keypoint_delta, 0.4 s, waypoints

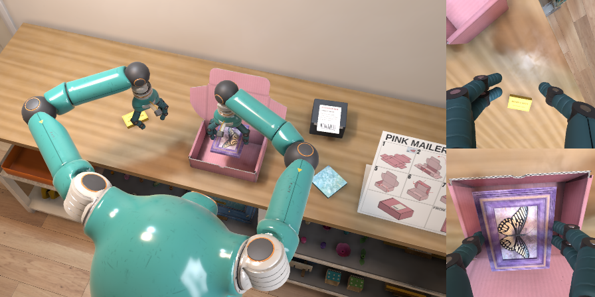R -32 1334 892, 0 100 0, -96 0 28, 95, tips 0 -60 146, 12 51 147, -12 52 147. L -288 1289 937, 1 100 2, -80 2 -60, 53, tips 0 35 145, 12 -35 147, -12 -35 147. Base. Camera 1459, -3 84 54, 100 4 0

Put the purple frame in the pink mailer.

R499556499486500506515500498t500517501i500486500m500485500 L500500500496501497503501503t500500500i500500500m500500500 B500500500
